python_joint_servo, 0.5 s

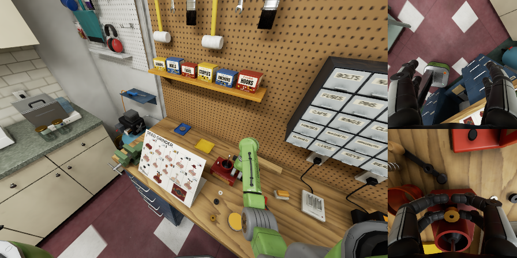R joints 11 3 38 67 54 -140 -98, 520 -282 75, 0 0 -100, -77 63 0, 3, tips 18 -13 128, 18 6 126, -18 18 130, -18 -22 130. L joints 78 7 83 25 114 155 -136, 180 668 251, 0 0 -100, 99 15 0, 126, tips 18 74 147, 18 -74 147, -18 -74 147, -18 74 147. Torso joints 829. Base. Head -2 42. Camera 117 -2 803, 75 -3 -66, -4 -100 0
right.servo_j([0.192, 0.050, 0.669, 1.177, 0.937, -2.437, -1.711])
right.gripper.move(0.003)
right.move_thumb(0.018, -0.013, 0.128)
right.move_index(0.018, 0.006, 0.126)
right.move_middle(-0.018, 0.018, 0.130)
right.move_ring(-0.018, -0.022, 0.130)
left.servo_j([1.366, 0.124, 1.449, 0.443, 1.988, 2.707, -2.366])
left.gripper.move(0.126)
left.move_thumb(0.018, 0.074, 0.147)
left.move_index(0.018, -0.074, 0.147)
left.move_middle(-0.018, -0.074, 0.147)
left.move_ring(-0.018, 0.074, 0.147)
torso.move(0.829)
base.move(0.000, 0.000, 0.000)
head.move(-0.041, 0.725)

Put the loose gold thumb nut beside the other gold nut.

right.servo_j([0.191, 0.041, 0.701, 1.171, 0.962, -2.471, -1.683])
right.gripper.move(0.002)
right.move_thumb(0.018, -0.013, 0.127)
right.move_index(0.018, 0.005, 0.126)
right.move_middle(-0.018, 0.009, 0.126)
right.move_ring(-0.018, -0.012, 0.126)
